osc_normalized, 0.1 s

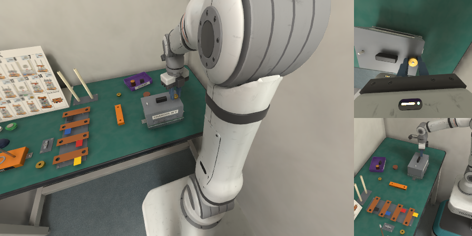R 467 -37 121, 0 0 -100, 28 -96 0, 25. Camera -4 124 555, 60 -22 -77, -34 -94 0

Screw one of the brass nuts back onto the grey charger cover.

[0.000, 0.000, 0.000, 0.000, -0.001, 0.308, 0.28]
